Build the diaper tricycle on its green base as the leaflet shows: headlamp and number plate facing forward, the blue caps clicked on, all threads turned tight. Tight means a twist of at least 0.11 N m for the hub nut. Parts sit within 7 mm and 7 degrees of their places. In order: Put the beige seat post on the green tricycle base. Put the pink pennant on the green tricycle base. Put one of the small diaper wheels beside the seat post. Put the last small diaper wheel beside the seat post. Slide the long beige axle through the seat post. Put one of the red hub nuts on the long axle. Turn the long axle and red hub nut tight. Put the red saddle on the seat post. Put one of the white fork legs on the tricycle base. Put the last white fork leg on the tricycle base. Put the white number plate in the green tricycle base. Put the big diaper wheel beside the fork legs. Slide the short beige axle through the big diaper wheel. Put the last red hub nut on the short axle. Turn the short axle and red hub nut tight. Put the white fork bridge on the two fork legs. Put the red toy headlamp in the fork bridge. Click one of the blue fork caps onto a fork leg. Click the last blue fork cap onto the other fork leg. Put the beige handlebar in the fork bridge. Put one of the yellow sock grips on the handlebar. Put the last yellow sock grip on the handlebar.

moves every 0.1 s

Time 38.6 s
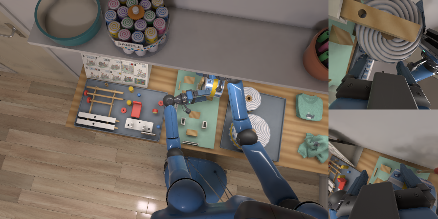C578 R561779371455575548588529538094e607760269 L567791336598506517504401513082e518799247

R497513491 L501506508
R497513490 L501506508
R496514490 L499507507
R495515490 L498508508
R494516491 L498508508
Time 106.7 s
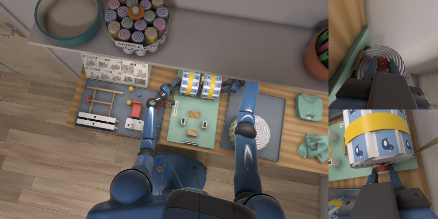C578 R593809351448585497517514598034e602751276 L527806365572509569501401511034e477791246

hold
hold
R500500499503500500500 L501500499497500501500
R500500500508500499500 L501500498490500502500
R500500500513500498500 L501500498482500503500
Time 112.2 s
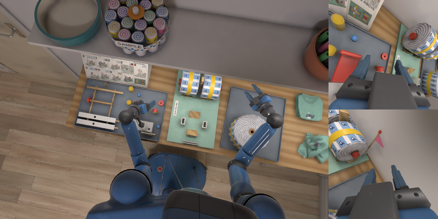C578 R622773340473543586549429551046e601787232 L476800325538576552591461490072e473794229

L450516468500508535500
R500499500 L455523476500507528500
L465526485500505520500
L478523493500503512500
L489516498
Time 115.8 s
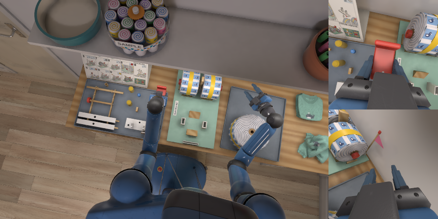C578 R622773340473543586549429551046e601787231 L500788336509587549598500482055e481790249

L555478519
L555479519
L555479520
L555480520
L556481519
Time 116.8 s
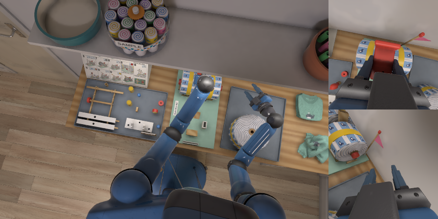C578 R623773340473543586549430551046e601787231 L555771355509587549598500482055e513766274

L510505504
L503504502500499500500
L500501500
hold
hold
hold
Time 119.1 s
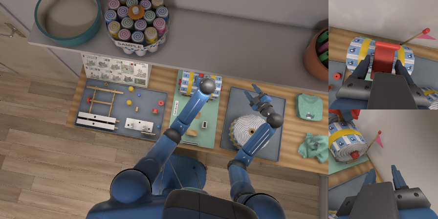C578 R622773340473543586549430551046e601787231 L559780356509587549599499483072e513769272

hold
L499498499
L499494497
L499489494
L498484491
L493483491500499500500
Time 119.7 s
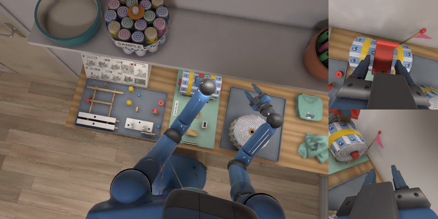C578 R622773340473543586549430551046e601787231 L558775354509587549599499483072e513769272

L485484494500497500500
L472490500500494500462
L457496506499490500500
L445502509499488500500
L439505509499488500500
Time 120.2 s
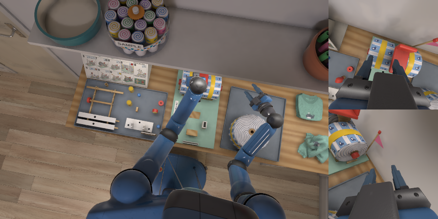C578 R623773340473543586549430551046e601787231 L540771354503587549600499497051e507771273

L438509508499488500500
L438511506500487500500
L438513502500487500500
L439514500500487500500
L439516497500487500500
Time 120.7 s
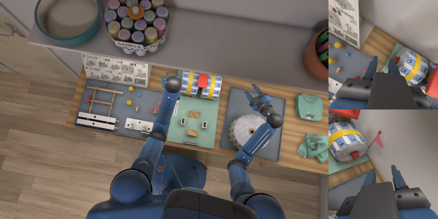C578 R622773340473543586549430551046e601787231 L506778357492588548598498520034e491778271

L439516494499487500500
L440517491499487500500
L441518489500487500500
L442518486500486500500
L442518482499485500500
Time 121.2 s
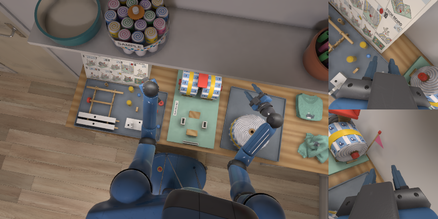C578 R622773340473543586549430551046e601787231 L473787351481588543590497544034e479784263

L443518479499485500500
L445519476499485500500
L446519473499485500500
L448519470499484499500
L450518466499483499500
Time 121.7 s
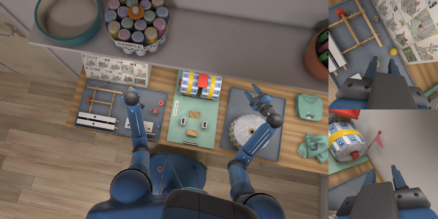C578 R622773340473543586549430551046e601787231 L443798337471589535573497568034e470789251

L451518464499483499500
L453518461499482499500
L455517459498482500500
L457515457498481500500
L458513454499480499500
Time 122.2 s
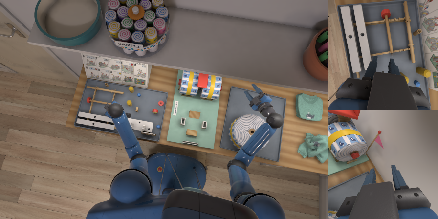C578 R622773340473543586549430551046e601787231 L417808316463591521546498589034e467793239

L461511455499481499500
L466508460498483500500
L473506470498487500500
L481506481499491500500
L489505490500495500500
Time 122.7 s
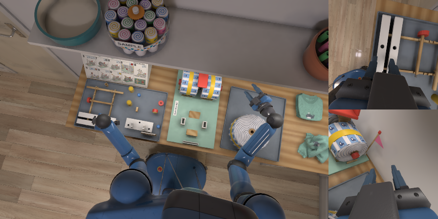C578 R622773340473543586549429551046e601787231 L401812297461591509520499598034e466793233

L495502496
hold
hold
hold
L497508501499499500500
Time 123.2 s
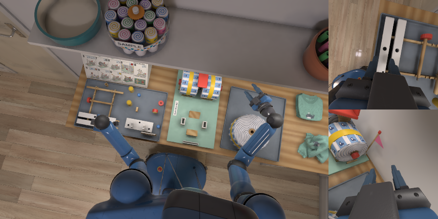C578 R622773340473543586549430551046e601787231 L399813296460591509518499598034e466793233

L493515502
L491518503
L492518502
L495514501
L497508500500500499466
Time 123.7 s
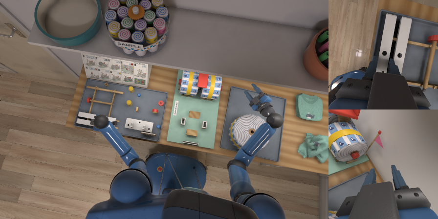C578 R622773340473543586549429551046e601787231 L396822297461592507517500598034e465793233

hold
hold
hold
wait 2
L500499500
L500496500
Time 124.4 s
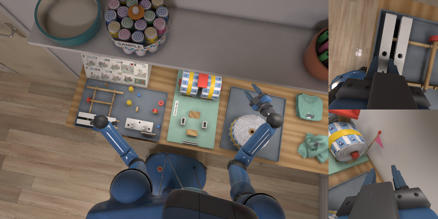C578 R622773340473543586549430551046e601787231 L395822297461592507517499598029e465793233

L500491500
L501485500
L504480502502500500500
L516473508506501497500
L529469515509502494500
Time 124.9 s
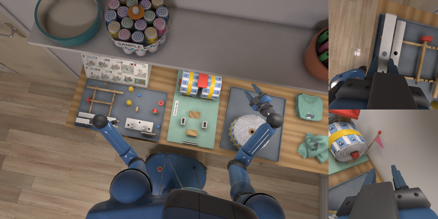C578 R622773340473543586549429551046e601787231 L397815298462592510518497598029e464793234

L541472524512502491500
L550478530514501490500
L554482533513501489500
L556485532512502487500
L558487531511502486500
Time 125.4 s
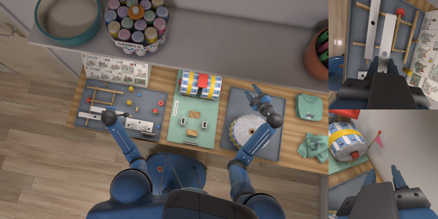C578 R622773340473543586549430551046e601787231 L425801314480592534517469594029e467793236

L559488528510502486500
L561489525509503486500
L562489522507503485500
L563489519506503484500
L564489516505504483500
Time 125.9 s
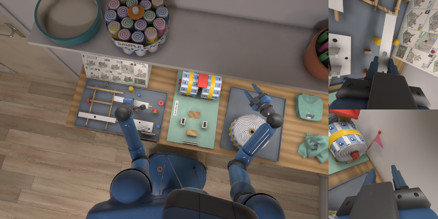C578 R622773340473543586549430551046e601787231 L457795327506588547511452587029e470793239

L565488511503504483500
L565488507501504483500
L565488503500505482500
L566487499498506482500
L566487494496506482500
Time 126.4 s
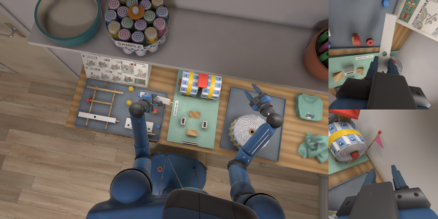C578 R622773340473543586549430551046e601787231 L493789331537580547502449586029e474792241

L565487489495506481500
L564487484493507481500
L563486480491508482500
L562486476490508482500
L560486472488509482500
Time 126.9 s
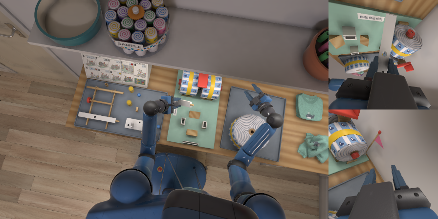C578 R622773340473543586549430551046e601787231 L527782322567569530498462592029e478792243

L558487468486510482500
L556487465484510483500
L554490462483511484500
L550493461482512485500
L539499467484510489500
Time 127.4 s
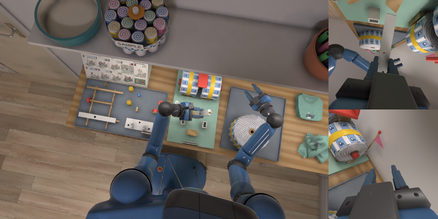C578 R622773340473543586549430551046e601787231 L557776303587549497510489599029e483792242

L527504477488507492500
L516508487493504495500
L507509494497502498500
L502506498
hold
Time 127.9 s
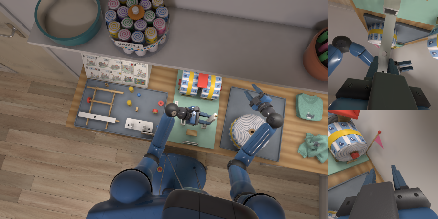C578 R622773340473543586549430551046e601787231 L565779296590541485517500599029e484792240

hold
hold
hold
L499502499499500499500
L499505497499500498500
L499507498
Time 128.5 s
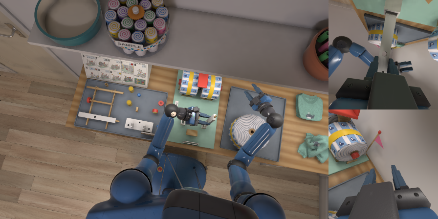C578 R622773340473543586549430551046e601787231 L565781295591540484517501599029e483793239

L499509499
L500515499
L500520500
L500521500
L500517500
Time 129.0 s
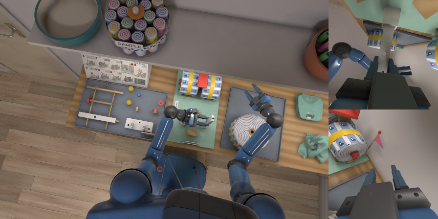C578 R622773340473543586549430551046e601787231 L565790295591539484517501599029e481793236

L500511499
L500506499
hold
hold
L500500500
hold
hold
L500500500500500500517
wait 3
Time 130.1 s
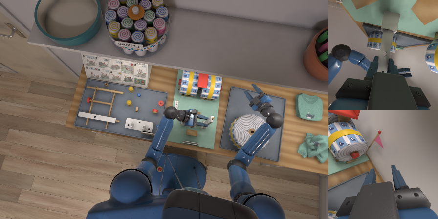C578 R622773340473543586549429551046e601787231 L565793295591539485517500599033e481793234

hold
hold
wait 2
L498499500
L494497501
L489495502
